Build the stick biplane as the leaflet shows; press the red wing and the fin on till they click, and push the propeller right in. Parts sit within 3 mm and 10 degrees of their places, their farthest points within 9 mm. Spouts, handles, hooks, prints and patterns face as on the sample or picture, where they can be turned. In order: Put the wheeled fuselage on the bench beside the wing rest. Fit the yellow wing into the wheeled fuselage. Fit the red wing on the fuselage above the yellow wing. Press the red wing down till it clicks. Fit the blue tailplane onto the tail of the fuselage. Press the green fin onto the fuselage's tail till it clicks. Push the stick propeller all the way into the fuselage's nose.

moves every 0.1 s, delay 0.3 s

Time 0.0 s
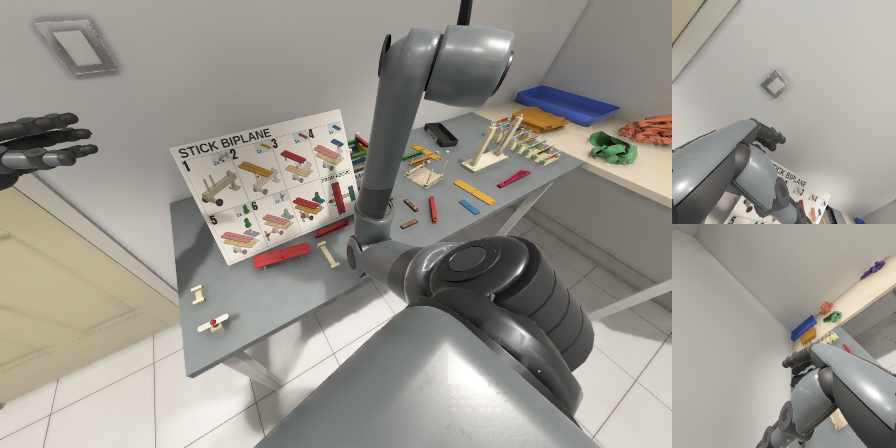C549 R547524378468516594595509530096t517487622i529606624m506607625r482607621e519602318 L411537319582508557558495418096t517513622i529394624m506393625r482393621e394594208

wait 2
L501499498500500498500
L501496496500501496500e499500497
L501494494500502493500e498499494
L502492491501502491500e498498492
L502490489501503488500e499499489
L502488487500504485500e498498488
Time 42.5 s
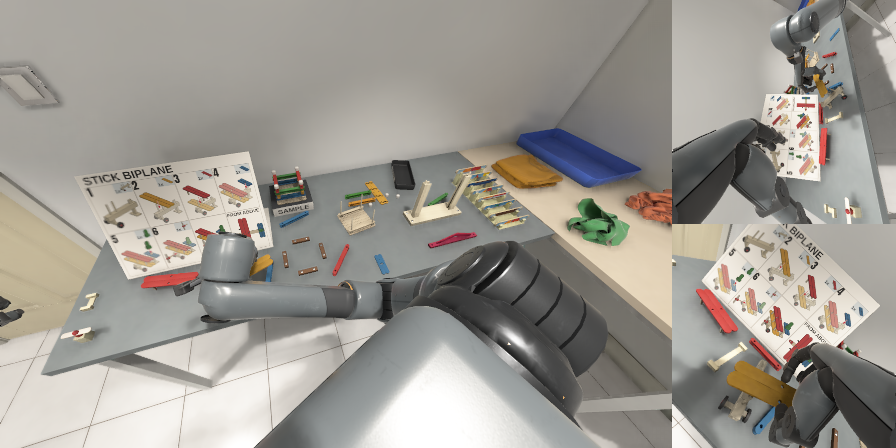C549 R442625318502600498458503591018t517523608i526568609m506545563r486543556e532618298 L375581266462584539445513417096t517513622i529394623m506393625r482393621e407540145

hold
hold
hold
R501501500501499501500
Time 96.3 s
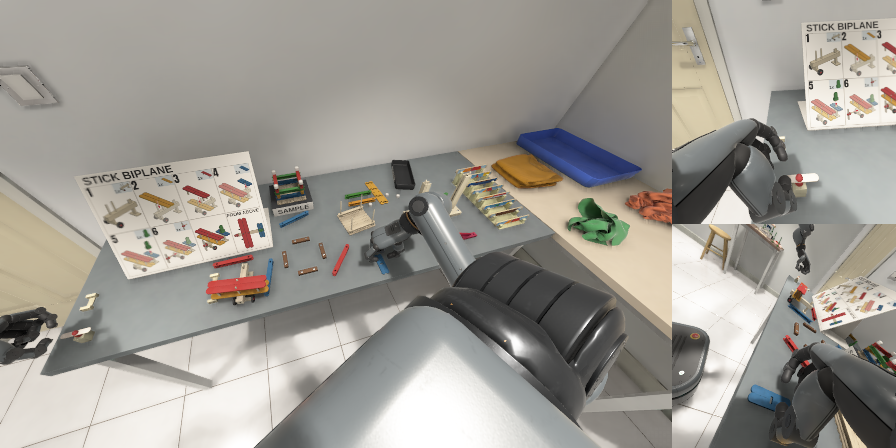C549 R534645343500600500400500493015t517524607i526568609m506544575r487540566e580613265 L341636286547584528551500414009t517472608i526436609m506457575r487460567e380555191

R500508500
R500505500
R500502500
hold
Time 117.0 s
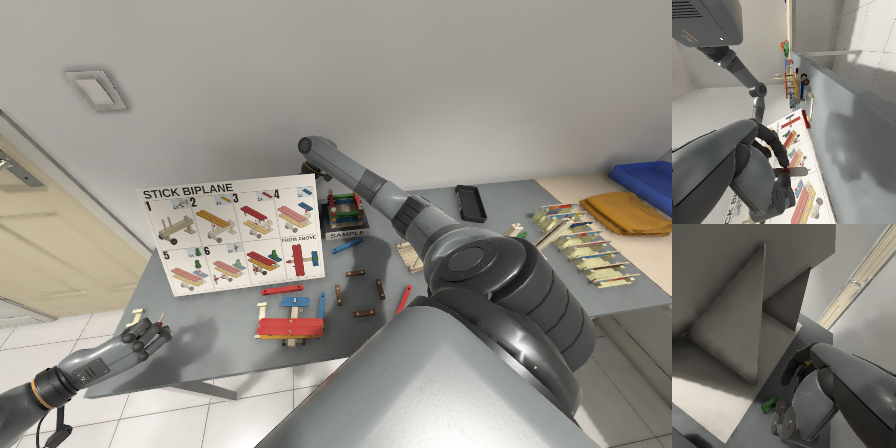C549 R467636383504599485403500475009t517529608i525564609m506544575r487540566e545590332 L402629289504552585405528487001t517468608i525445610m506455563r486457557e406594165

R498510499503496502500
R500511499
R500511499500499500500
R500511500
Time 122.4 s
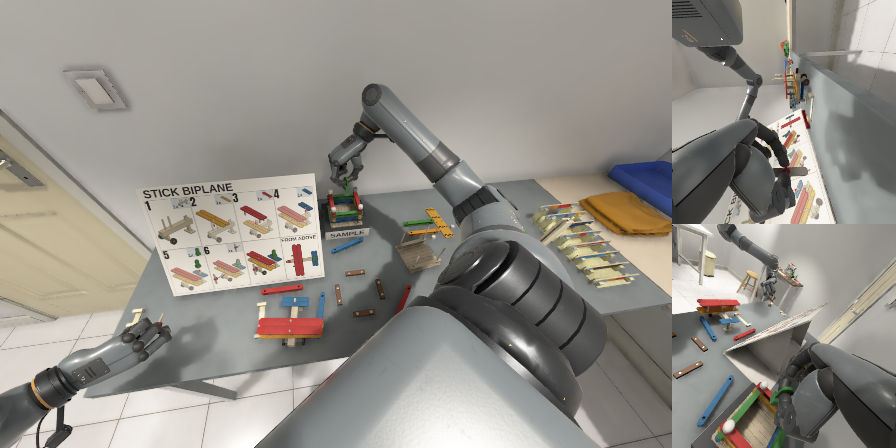C549 R506604381502600491406498465000t517537607i524552609m506545563r486543556e575580326 L403630289504552585405528487001t517468608i525445610m506455563r486457557e406594164

R502500499 B451501482
R498501501 B461501485
L497502502500500500500 B475501492
L497502502
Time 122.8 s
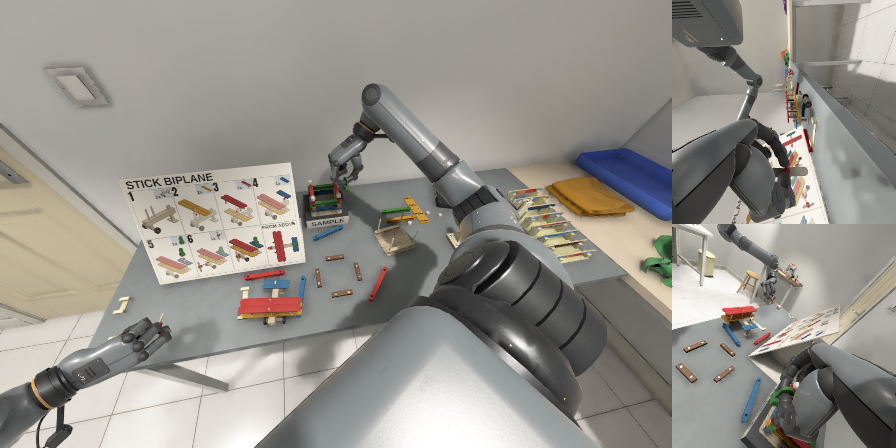C549 R505604382501600491406498465000t517537607i524552609m506545563r486543556e573580328 L402629289504552585405528487001t517468608i525445610m506455563r486457557e405594165

hold
hold
R499501501
hold
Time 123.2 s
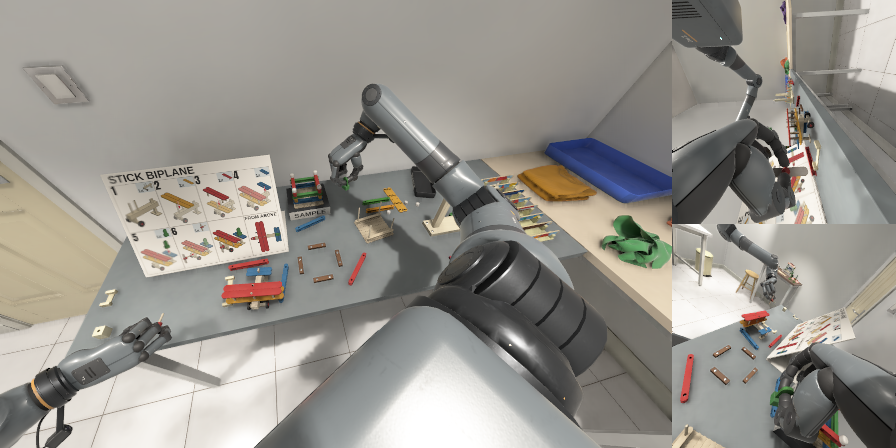C548 R505604382501600491406498465000t517537607i524552609m506545563r486543556e573580328 L402629289503551586405527487001t517468608i525445610m506455563r486457557e405595166

hold
hold
hold
hold
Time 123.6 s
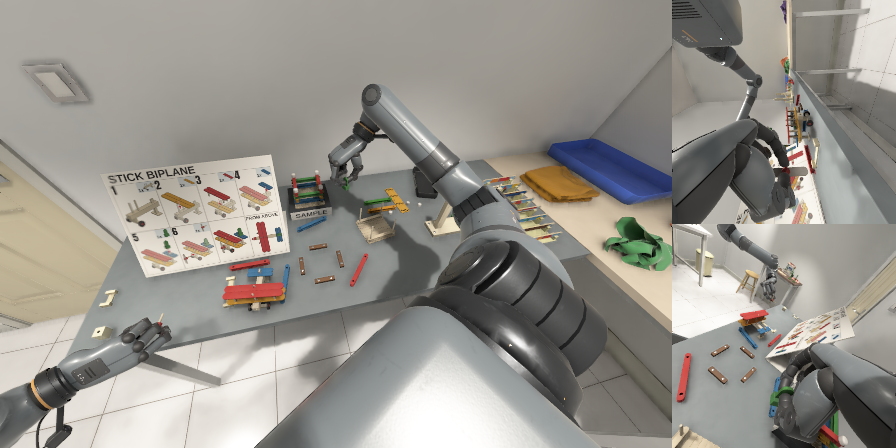C549 R506604382501600491406498465000t517537607i524552609m506545563r486543556e574580327 L402629289504552585405528487001t517468608i525445610m506455563r486457557e406594165

hold
R496500495500501500500 L506499497 B500500500
R491502491501502500500 L514500496500499501500
R483504484501504500500 L524501493500498502500
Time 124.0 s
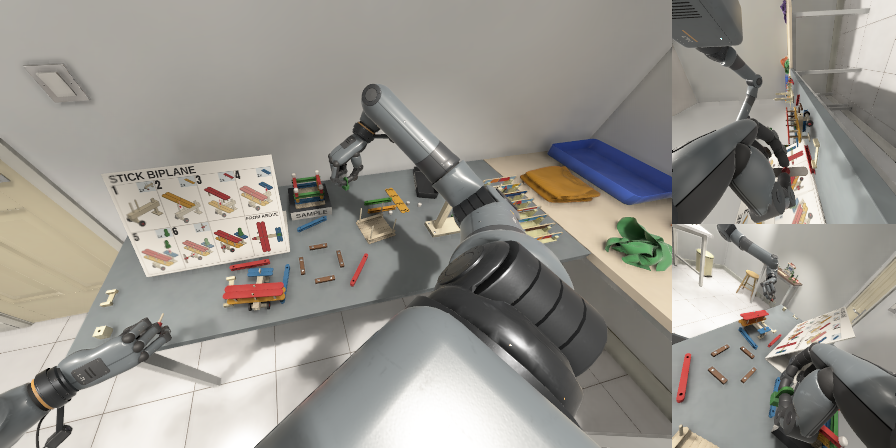C549 R506604381501600491406498465000t517537607i524552609m506545563r486543556e574580327 L402629289504552585405528487001t517468608i525445610m506455563r486457557e406594165

R477506477501507500500 L534502491501498503500
R471507470501508500500 L543505490501498502500e512494480
R466509466501509501500 L548508489501498501500e512494481
R464509465501510501500 L550512491e512498486
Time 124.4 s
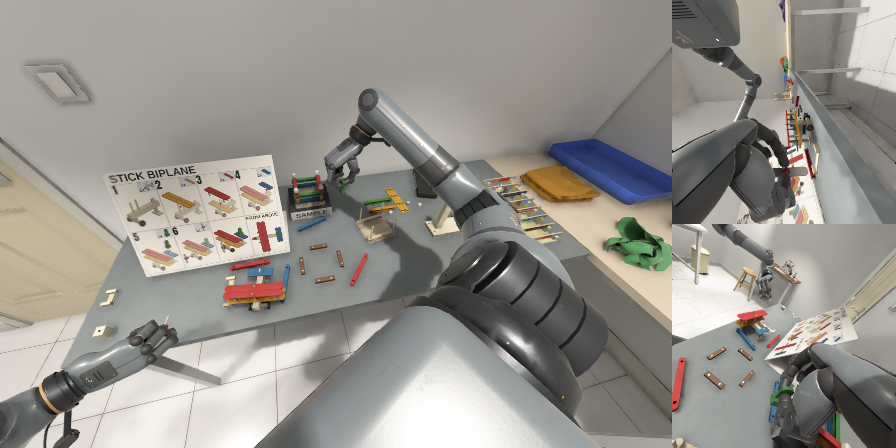C549 R502605378501600492405499468000t517537607i524552609m506545563r486543556e575582325 L408630287502552585405526486001t517468608i525445610m506455563r486457557e408594161

R464510465501510501500 L549515495501499499500e511503492
R464510466500509502500 L547517500
R464510467500509502500 L545517505501500498500
R464510467500509502500 L537514511
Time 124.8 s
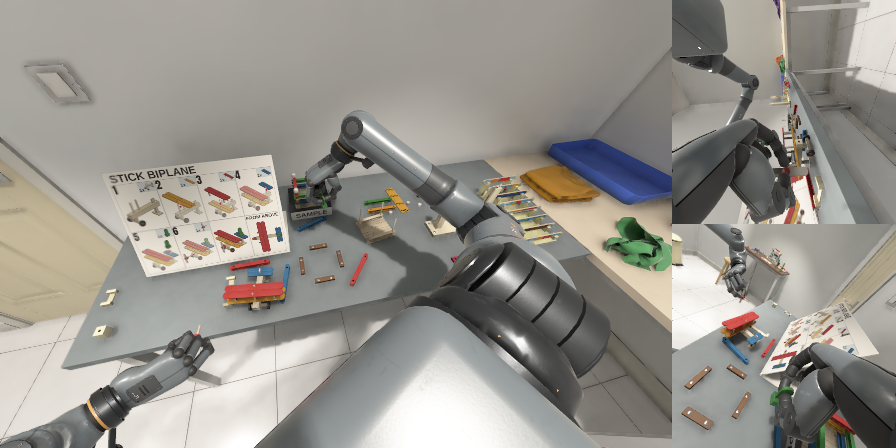C549 R488609364500600493402499481000t517537607i524552609m506545563r486543556e577587321 L428633283498551586404524484001t517468608i525445610m506455563r486457557e413592154

R463511467499509502500 L528511515499500499500
R462512469498509502500 L516507514
R462514470498509502500 L508503512
R464517471499509501500 L503501507
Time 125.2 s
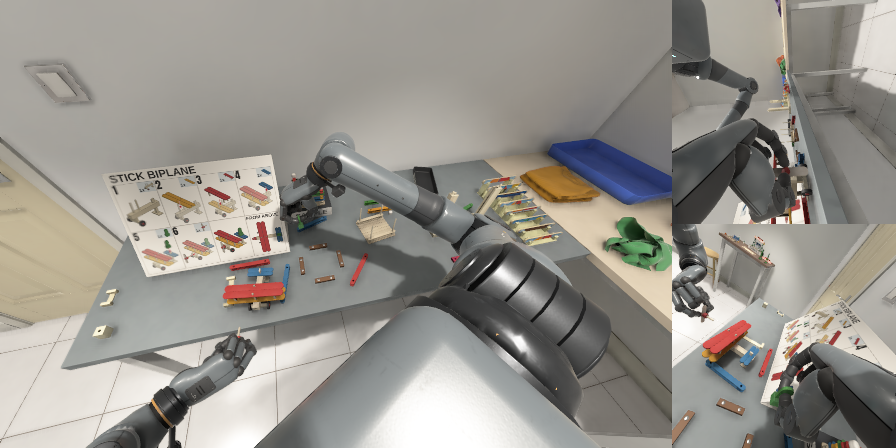C549 R472613349497600493400497495000t517537607i524552609m506545563r486543556e574592319 L446640285499549587405527483001t517468608i525445610m506455563r486457557e416597156

R467521473498508501500 L501501502
R472523478498507501500
R478523484498506500500
R486519490499505500500
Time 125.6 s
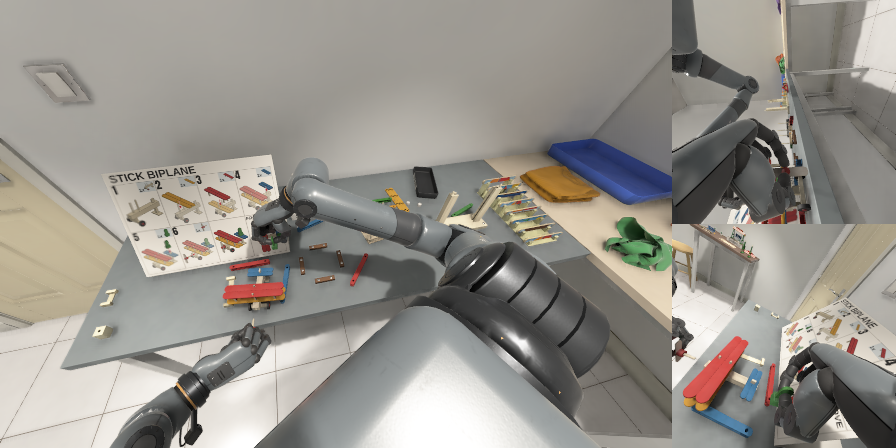C549 R456619336495599491400495508000t517537607i524552609m506545563r486543556e566599318 L451642290499550586405527483001t517468608i525445610m506455563r486457557e416601160

R493514495
R497507497500501500500
R500502499
hold
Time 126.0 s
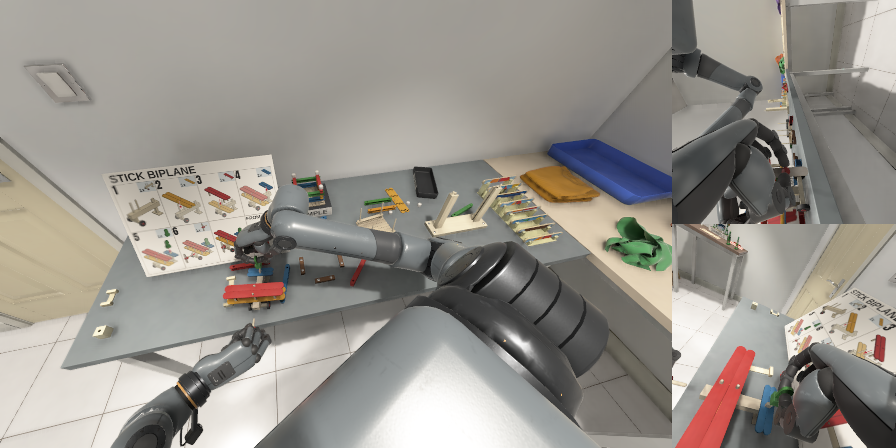C549 R447628329494599489401496517000t517537607i524552609m506545563r486543556e559605315 L451642290499550586405527483001t517468608i525445610m506455563r486457557e416601161

hold
R500501501t502511495i499490493r500500501
R501503502500500501500t503515492i499486490
R501504502t503516491i499485489
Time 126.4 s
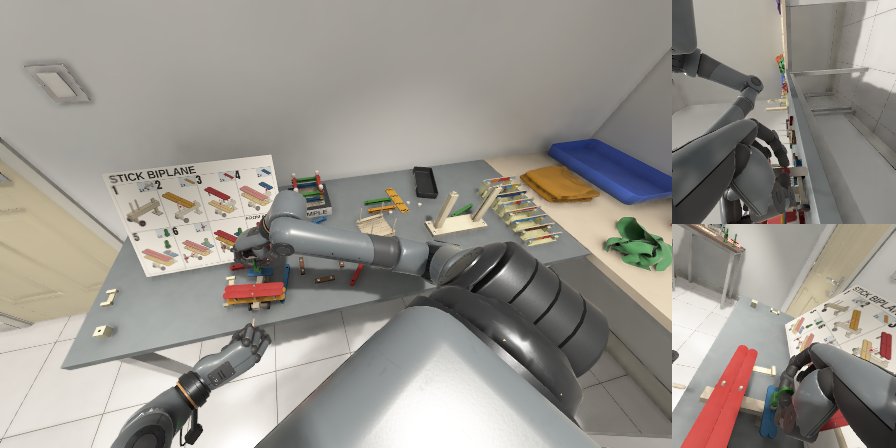C549 R446630328494599489402496518000t517537607i524552609m506545563r486543556e559606314 L451642290499550586405527483001t517468608i525445610m506455563r486457557e416601161

R501504501t503517491i499484489
R500502500501501500500
hold
R500500500500500500500
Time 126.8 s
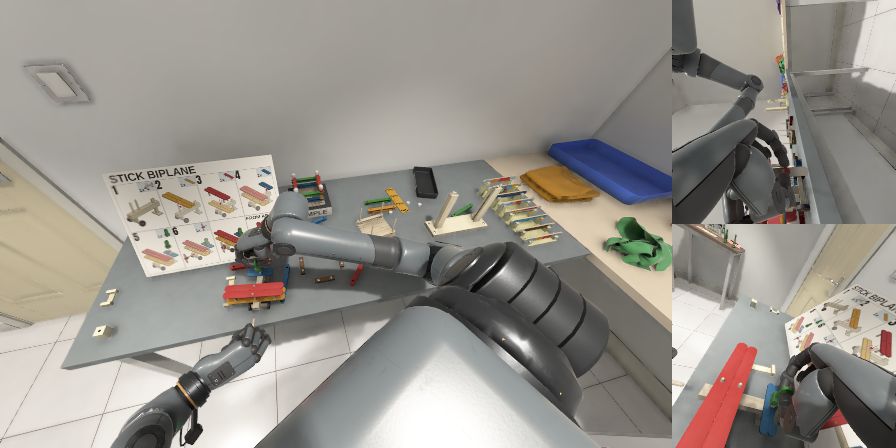C549 R446631328493599489402495518000t517537607i524552609m506545563r486543557e559606314 L451642290499550586405527483001t517468608i525445610m506455563r486457557e416601161

hold
hold
R500499500500499500500
R500499500500498501500
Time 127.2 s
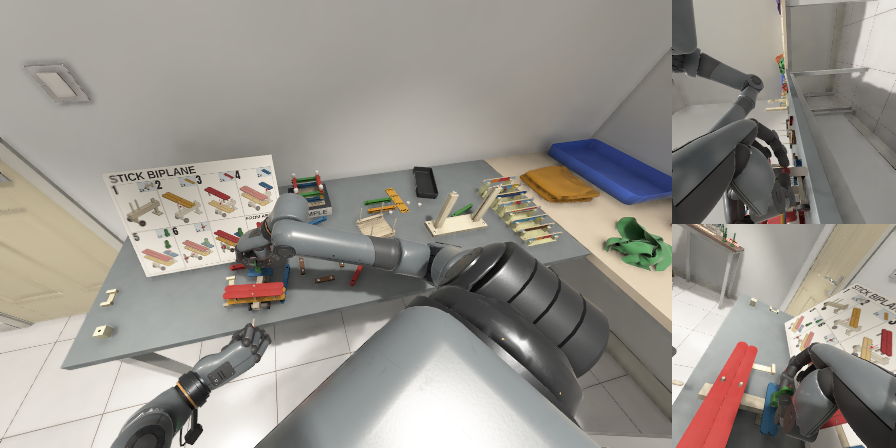C549 R446632328493599490402495519000t517537608i524551609m506545563r486543557e559606314 L451642290499550586405527483001t517468608i525445610m506455563r486457557e416601161

R500499500500497501500
R501500500500497500500
hold
hold
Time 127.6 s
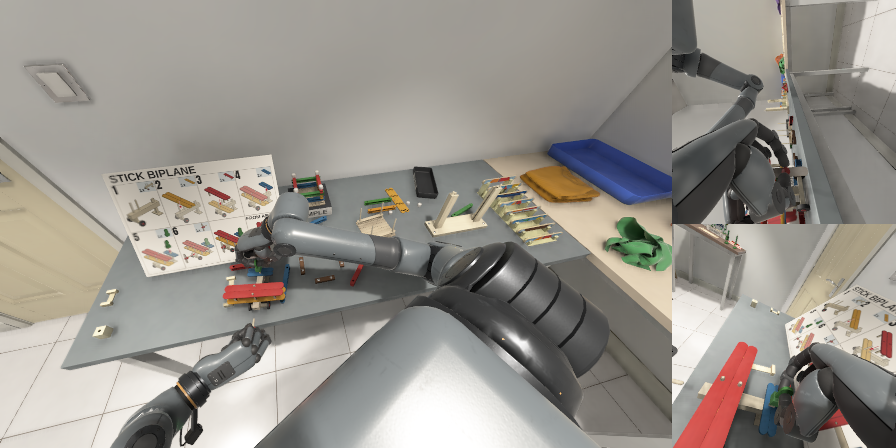C549 R446632329492599489402494517000t517537608i524551609m506545563r486543557e560606314 L451642290499550586405527483001t517468608i525445610m506455563r486457557e416601161

hold
R499500499
R499501499
R500503499
R500504500
R500505500
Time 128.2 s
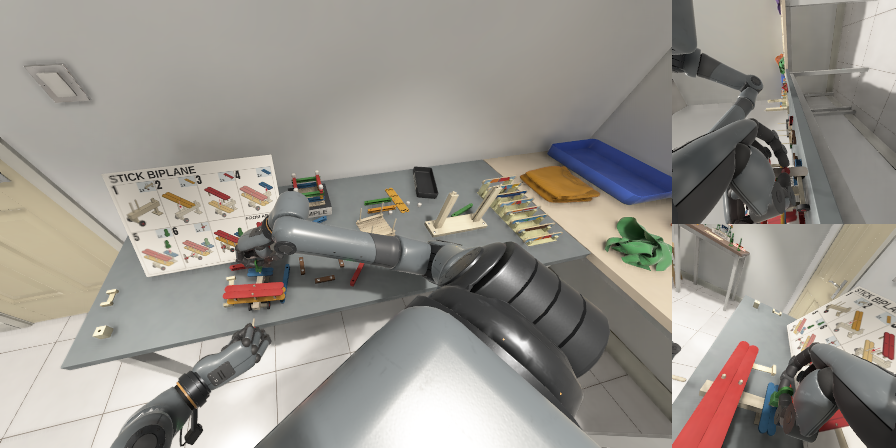C549 R446632328493599489401494515000t517537608i524551609m506545563r486543557e560605314 L451642290499550586405527483001t517468608i525445610m506455563r486457557e416601161

R500506500
R500507500
R500508500
R500508500
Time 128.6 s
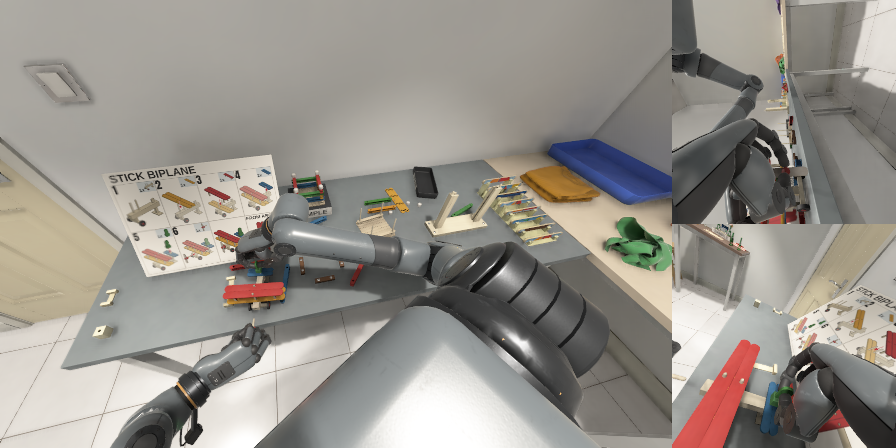C549 R446633328493599489401494515000t517537608i524551609m506545563r486543557e560606314 L451642290499550586405527483001t517468608i525445610m506455563r486457557e416601161

R501511500
R501513500
R500513500
R500511500
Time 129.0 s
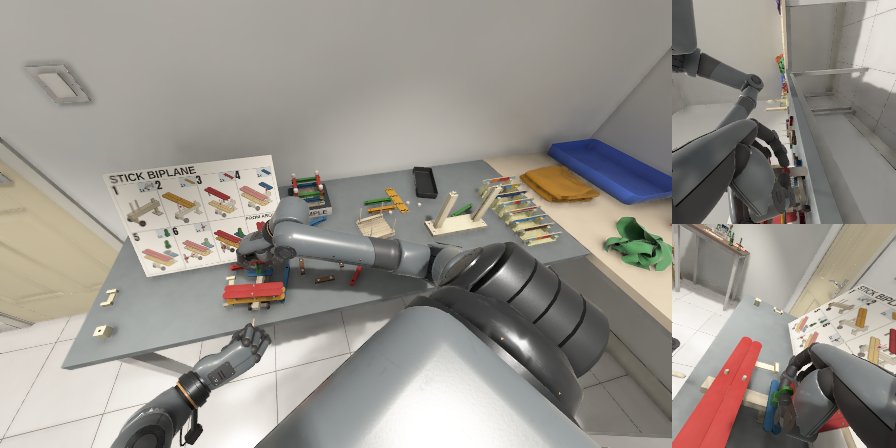C549 R445635329492599490401493515000t517537608i524551609m506545563r486543557e559606314 L451642291499550586405527483001t517468608i525445610m506455563r486457557e416601161

hold
hold
R501507500
R501504500
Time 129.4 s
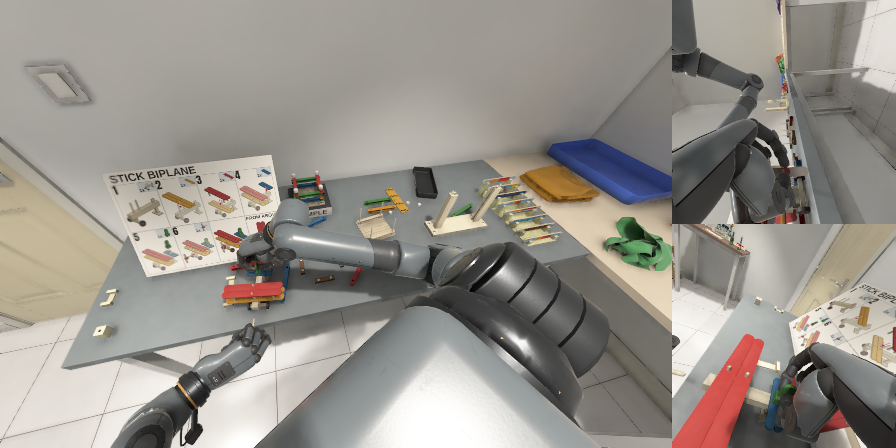C549 R445636328492599490401493515000t516537607i524552609m506545563r486543557e560606313 L451642290499550586405527483001t517468608i525445610m506455563r486457557e416601161

R501501500
R501498501500500500500
R501496501 Lt501491496
R501495500
hold
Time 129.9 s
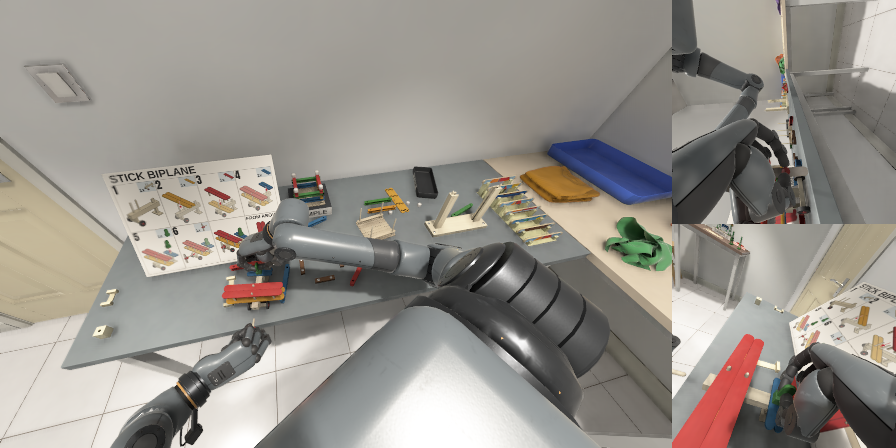C549 R445636328492599489401494515000t516538607i524552610m506545563r486543557e560606313 L451642290499550586405527483001t517468608i525445610m506455563r486457557e416601161

hold
hold
L500500503499499499500
R500501500 L501499506
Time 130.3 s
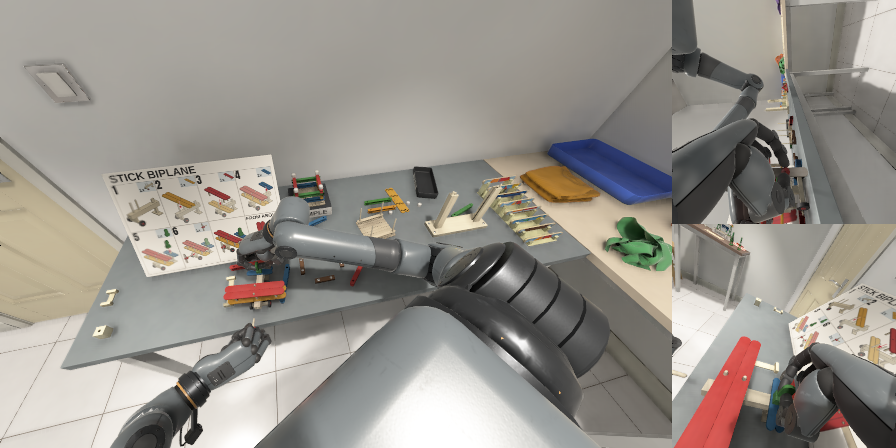C549 R446635328492599489401494515000t516538607i524552610m506545563r486543557e560606313 L451642290499550586405527483001t517468608i525445610m506455563r486457557e416601161

R500503500 L502499510500500498500
R500504500t505516491i499484487 L502499512500500498500
R500505500 L501500510500499498500
R500505500 L501500507
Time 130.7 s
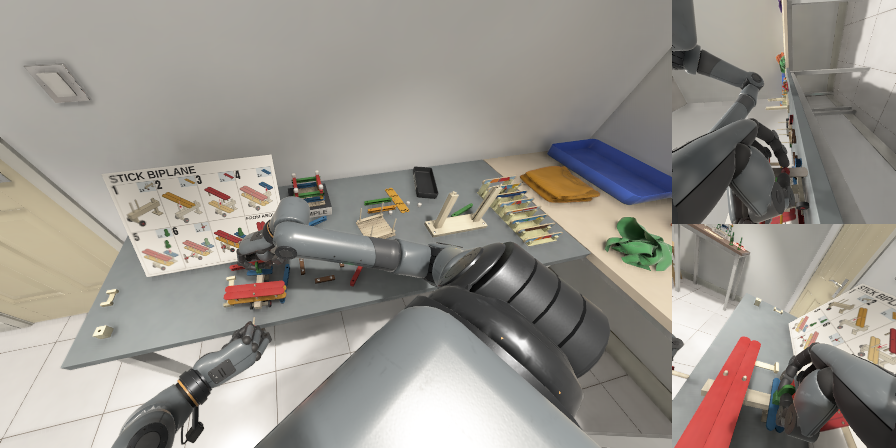C549 R446635328492599490401494515000t516538607i524552610m506545563r486543557e560606313 L451642292499551586406528482001t517468608i525445610m506455563r486457557e416602162

R501505500 L501500503
R500507500
R500508500e499504496
R501508500 L499500501
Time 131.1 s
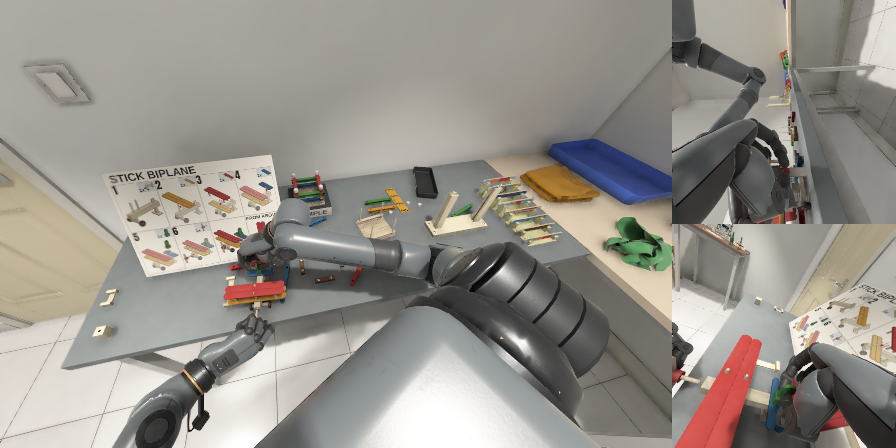C549 R446636328492599490401493515000t516538607i524552610m506545563r486543557e560606313 L452642295499551586406530481001t517468608i525445610m506455563r486457557e417605165

hold
hold
R501508500
hold
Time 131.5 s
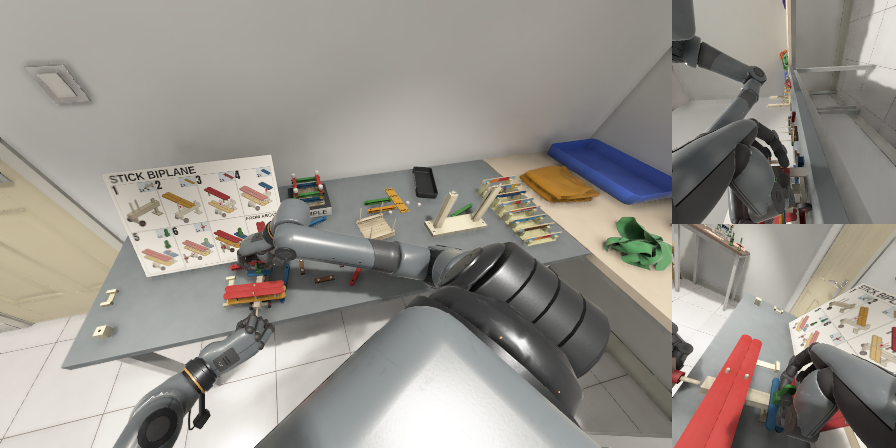C549 R445636329491599490401493515000t516538607i524552609m506545563r486543557e559607313 L452641296499551586406530481001t517468608i525445610m506455563r486457557e416605166

hold
hold
hold
L499501501
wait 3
L500501501499500499500
hold
L499501502
L499501504500499500500
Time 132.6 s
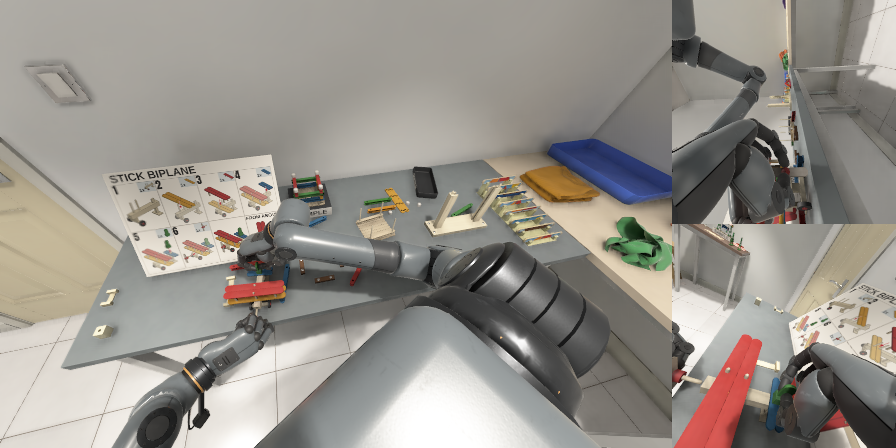C549 R445636329491599490401493515000t516538607i524552609m506545563r486543557e560607313 L452642296499551586407530481001t517468608i525445610m506455563r486457557e416605166

R501508499 L499500505
R501509497 L500500506
R501509496 L500500505
R501509495 L499500504
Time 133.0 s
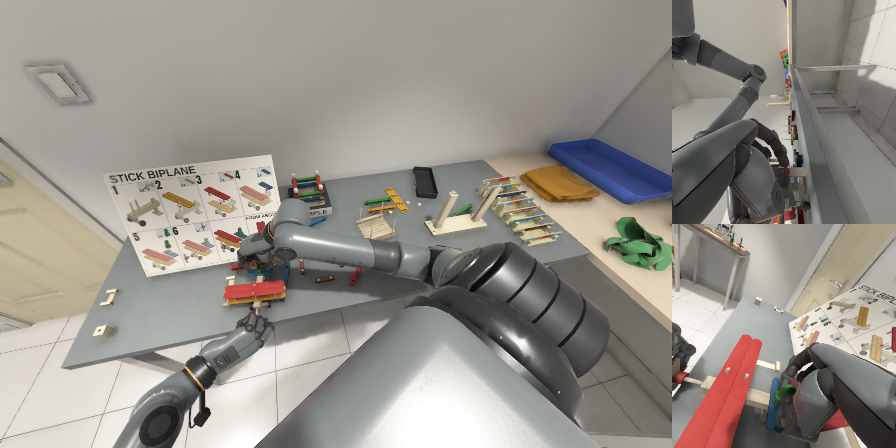C549 R445636329491599490401493515000t516538607i524552609m506545563r486543557e560607313 L452642297499552586407531480001t517468608i525445610m506455563r486457557e417605166

L499500503
hold
Rt506516492i499483487
hold
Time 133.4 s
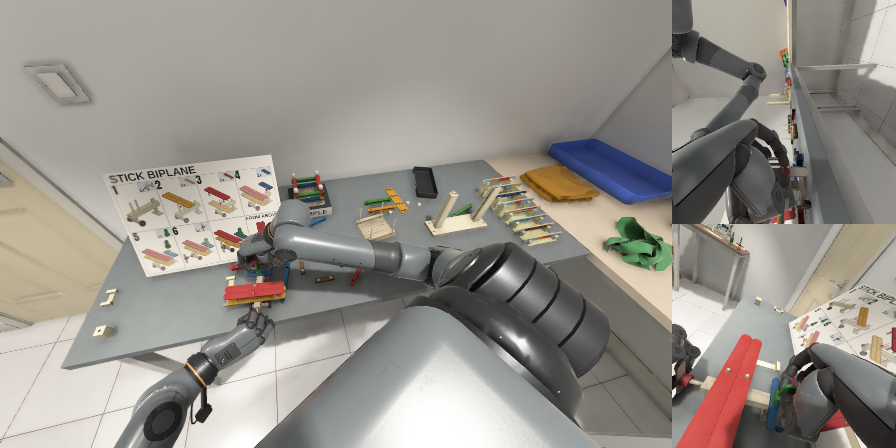C549 R445636328491599490401493515000t516538607i524552609m506545563r486543557e560607312 L452642298499552586407531480001t517468608i525445610m506455563r486457557e417606168

Lt502489495i499510495
R501509496 L499500504t503484492i499515491m500500501
L499500505t504482490i499516489
L499500507t504481490i499517488
R502509495 L499500509500499500500m500500499
L499500509
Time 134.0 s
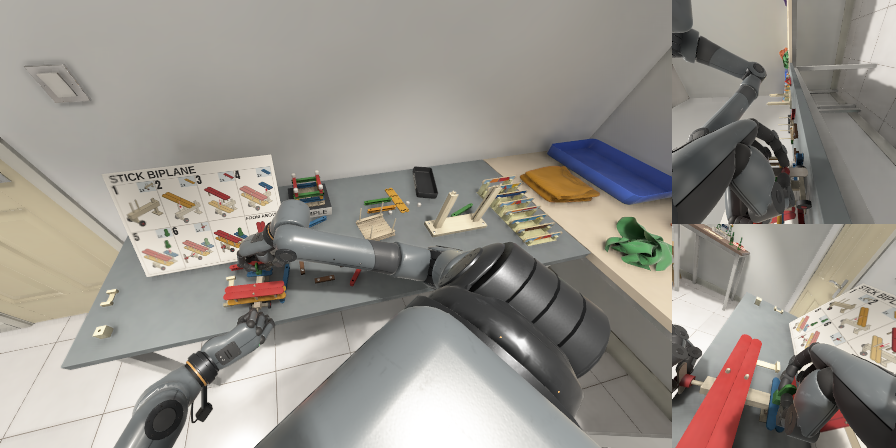C549 R445636328491599490401493515000t516538607i524552609m506545563r486543557e560607312 L452642299499552586407531480001t517468608i525445610m506455564r486457557e417606168

R501509496 L499500507
hold
hold
L499500504
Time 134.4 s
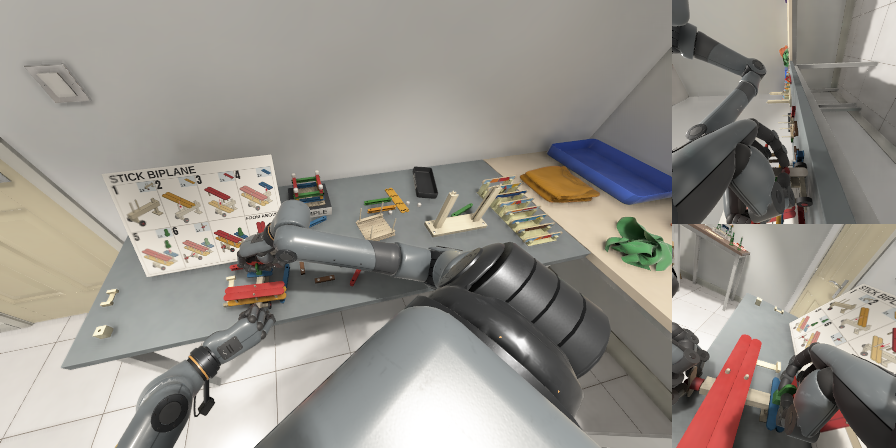C549 R446636328491599490401493515000t516538607i524552609m506545563r486543557e560607312 L452642301498552586407531480001t517468608i525445610m506455563r486457557e417608170

R501509496 L498500505
hold
R501509495 L498501506500499500500
hold
hold
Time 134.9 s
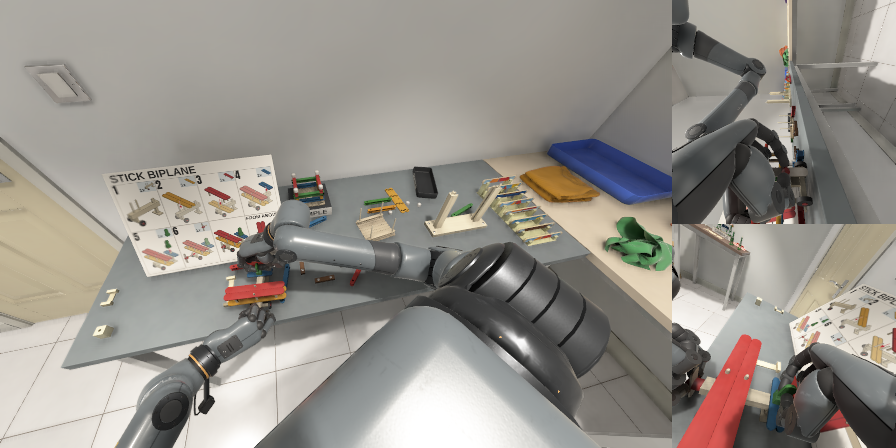C549 R445636328491599490401493515000t516538607i524552609m506545563r486543557e560607312 L452642302498552585407531480001t517468608i525445610m506455563r486457557e417608171

R501507496t504514493i499485490r500500499 L499500504t503483492i499516490
R501505497t503511495i499488492 L499500503t503487494i499513493
R500503498t503509496i499490494 L499500502t502489495i499511494
R500501499t503507497i499492495 L499500501t502491496i499509495
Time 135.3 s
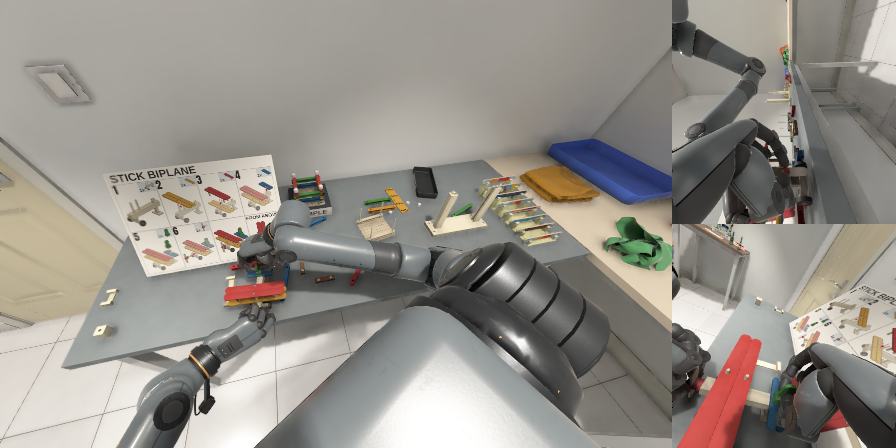C549 R445636328491599490401493515000t516538607i524552609m506545563r486543557e560607312 L452642302498552585407531479001t517468608i525445610m506455563r486457557e418608171

Rt503506498i500493496 Lt502492497i499508496
Rt503505498i500494496 L500501501t502493497i500507496
Rt502504498 Li500506497
Ri499495497 Lt502494497
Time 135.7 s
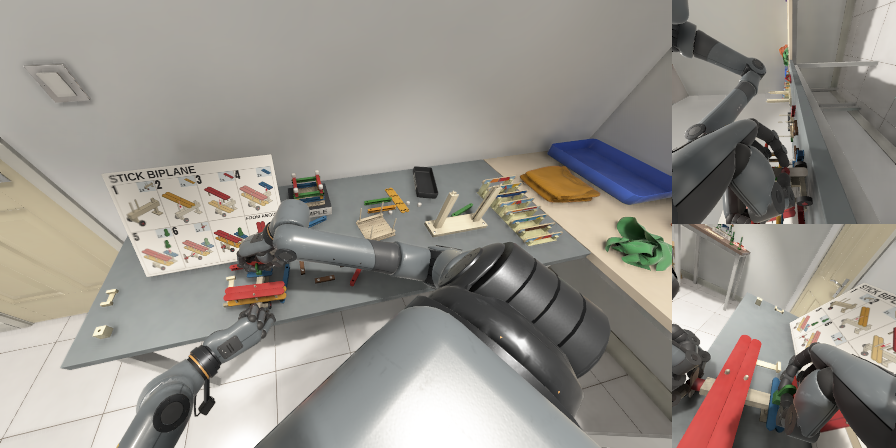C549 R446636328492599490401494515000t516538607i524552609m506545563r486543556e560607312 L452642301498552585407531479001t517468608i525445610m506455563r486457557e418608170

Rt502503499m500500501r500500501 Lm500500501e496498501
Ri500496497 L500500501t501495498r500500501e479488506
Rm500500502r500500502 Li499505498m500500502e463477512
Ri500496498 Le460473515
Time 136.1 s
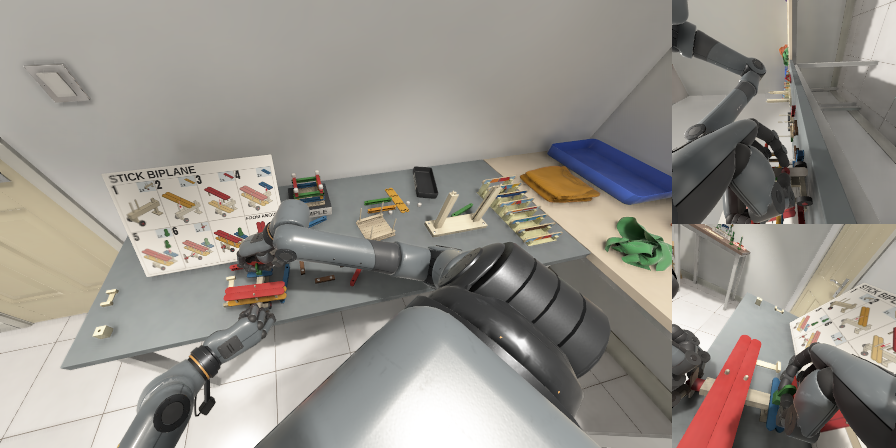C549 R446636328492599490401494515000t516538607i524552609m506545563r486543556e560607312 L452642301498552585407531479002t517468608i525445610m506455563r486457557e418608170

L498501501r500501501e467475515
Rr500499501 Lm500500501e476481513
Rm500499501 Le484487510
Lr500500501
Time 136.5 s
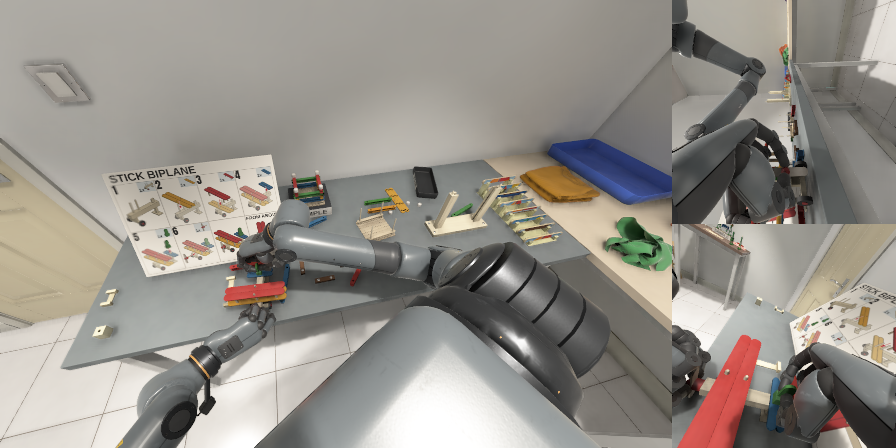C549 R446636327492599490401494515000t516537607i524552609m506545565r486543558e560607312 L452642301498552585407531479002t517468608i525445610m506455565r486457558e406600174

Lm500500501e495496504
L500500500
hold
hold
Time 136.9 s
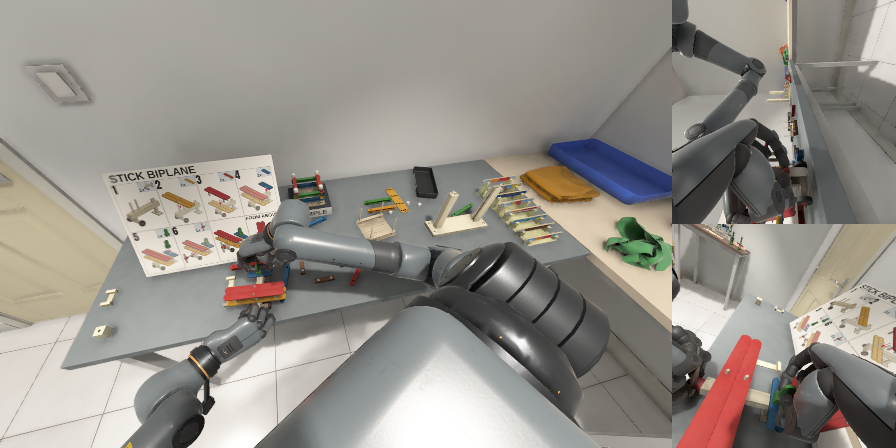C549 R446636327492599490401494515000t516537607i524552609m506544566r487542559e560607312 L452642301498552585407531479001t517468608i525445610m506455566r487458559e399595178

hold
Le503504501
Le505506501
Le506508500
R500501500 Le509510499
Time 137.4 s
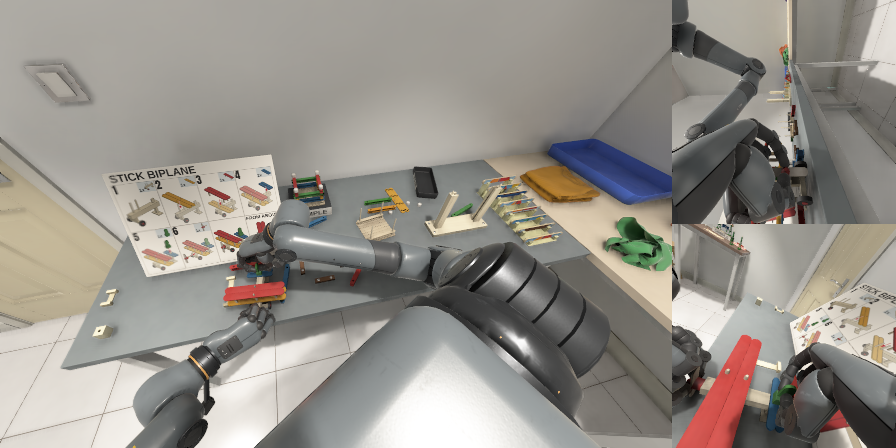C549 R446636327492599490401494515000t516537607i524552609m506544566r487542559e560607312 L452642301498552585407531479001t517468608i525445610m506455567r487458559e398594178

Le512513498
Le515516497
Le519520495
Rt501502499i500497498r500500501 Lt501496499i500504498e523523493
Rt500501500i500499500r500500501 Lt500499499i500501499e524523493
Rt500499500i500501500r500500499 Lt500501500i500499500e524523493
Rt500498500r500500499 Lt500502500i500498500e524523493
Rt500498500i500502500 Lt500503500i500498500e524523493
R500500500t500497500i500503500 Lt500503500i500497500e524523493
Rt500493501i501508500m500500501r500500502 Lt500506500i501491499m500500503r500501503e524523492
Rt501489501i501512500m500500505r500499505 Lt501503500i501493499m500501505r500501505e524523492
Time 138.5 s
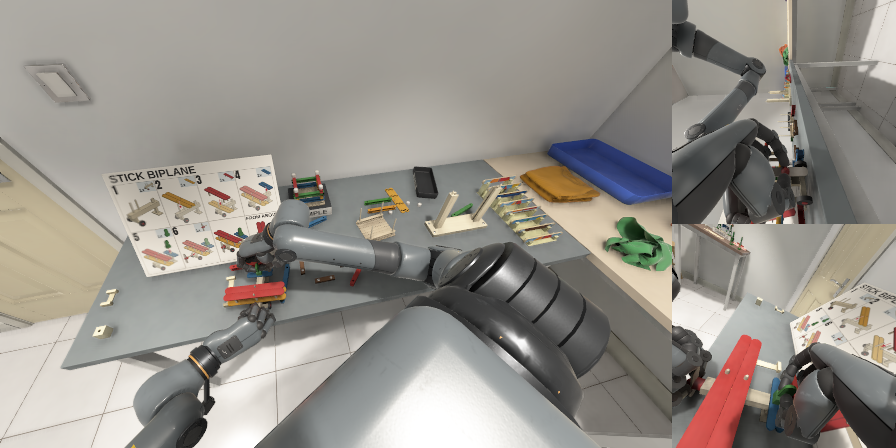C549 R446636327492599489401494515000t516536607i524553609m506544566r487542558e560607312 L452642301498552585407531479003t517469608i525444610m506455567r487458559e398594178

Rt502489502i501508500m500500506r500499506 Lt501500500m500500506r500501505e524523492
Rt501492501i500503500m500500506r500499505 Lt500497500m500500505r500501504e524523492
Rt501495501m500500504r500500503 Lm500500502r500500503e524523492
R501500500t501497500r500500502 L499500500m500500502r500500502e525522492
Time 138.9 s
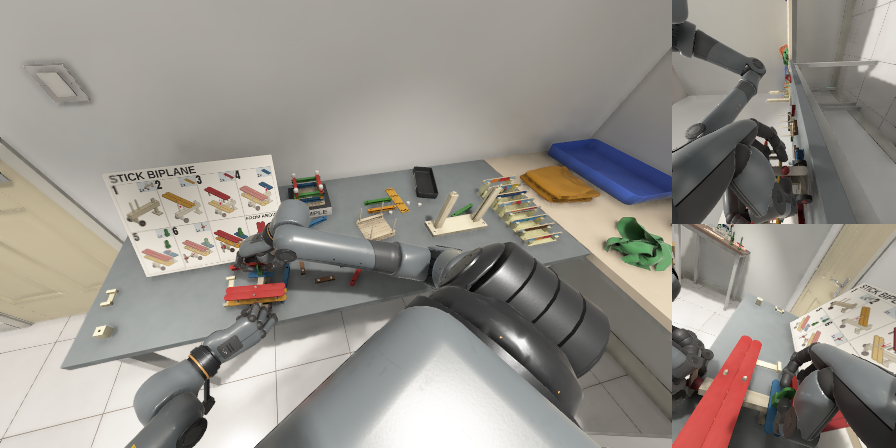C549 R446636327492599489401494515008t516529607i525562609m506544569r487541562e560607312 L452642301498552585407531479011t517474608i525436609m506456570r487459563e398594178

R501499500t501499500 Lm500500502e523523492
R501495500t501500499m500500501r500500501 L502497497m500500503e514511498
R500489500t500503500 L499498497m500500501e503502503
R500482501t499506499 L499497494e501499501
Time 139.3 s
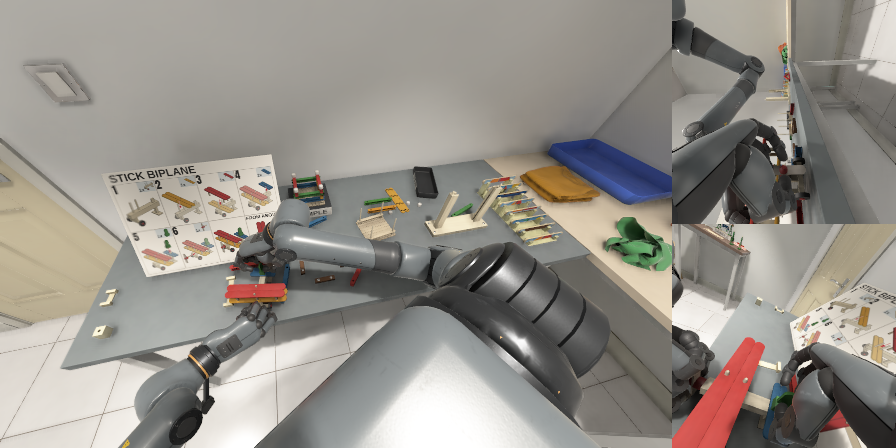C549 R446636327492599489401494515014t518523607i525563609m506544574r487540566e560607312 L451642302497552585407531478009t517471608i526436609m506456574r487460566e401596176

R502474501t499506501 L500494490e477474504
R505463499t499504500 L504489485e477471501
R506457499 L509484480e495484488
R507457498 L518479477e509497478
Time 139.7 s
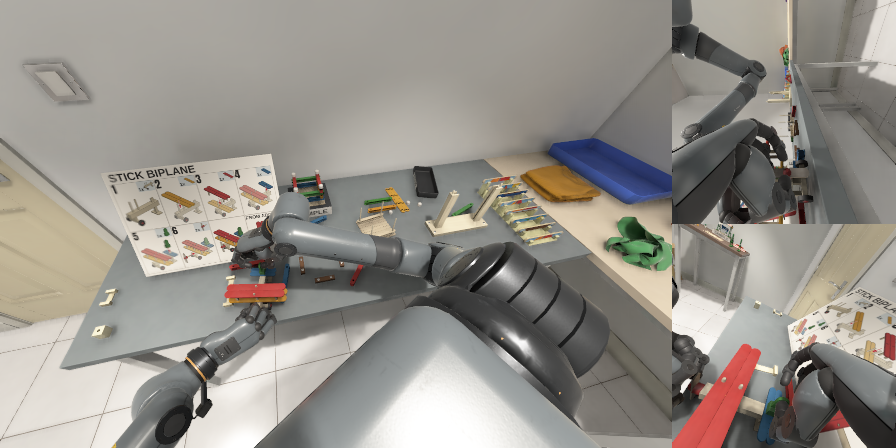C549 R446630328492599489401494515010t518527607i525563609m506544575r487540566e560606313 L451640300497552585407531478009t517471608i526436609m506456575r487460566e404598173

R507461498 L523474476e512499477
R506471498 L525474479e514503482
R503482500 L524477483e509500488
R501491501 L518482489e503498494
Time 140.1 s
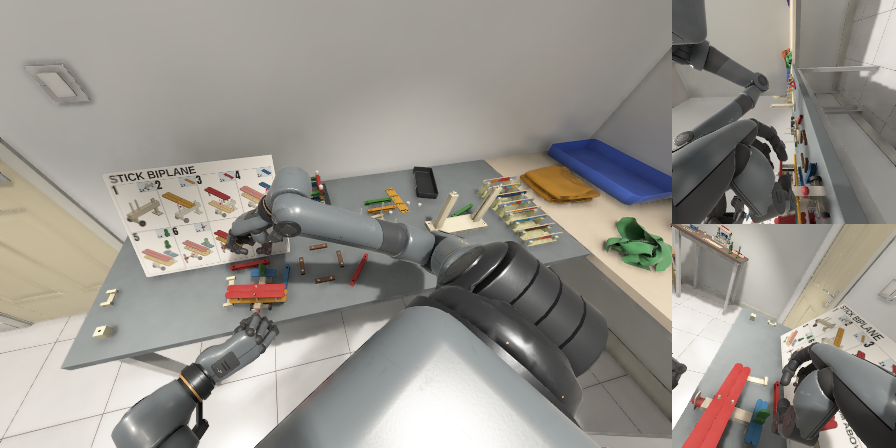C549 R449613327492599490401494515008t517530607i525563609m506544575r487540566e559602318 L456633291498552585407531479009t517471608i526436609m506456575r487460566e400591169

L512489493
R500500500 L506495496
hold
hold
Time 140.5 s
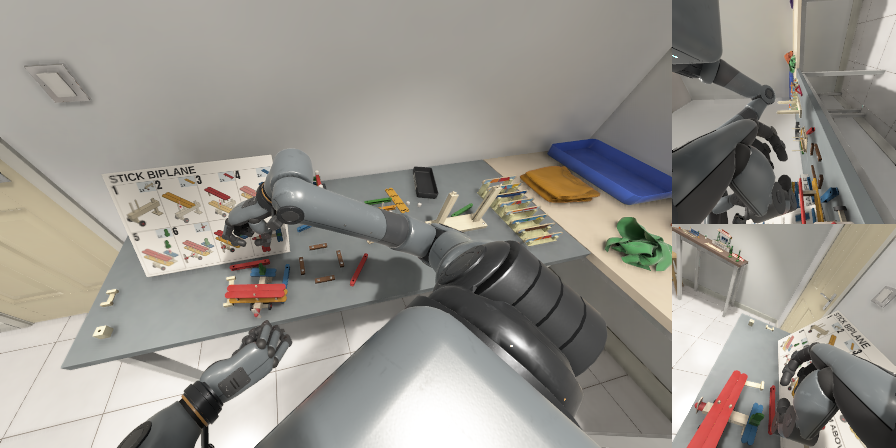C549 R450606327492599489401494515008t517530607i525563609m506544575r487540566e558600321 L465624285497552585407530478009t517471608i526436609m506456575r487460566e403590163

hold
hold
hold
hold
